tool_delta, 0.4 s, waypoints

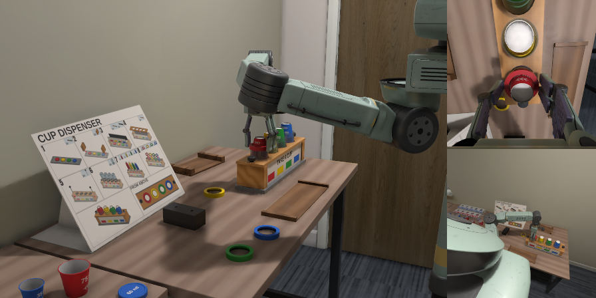R 106 371 1421, 0 100 1, 86 0 -52, 66. Base. Camera 507, 0 26 96, 100 1 0

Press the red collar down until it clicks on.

R500500488500500500500 B500500500
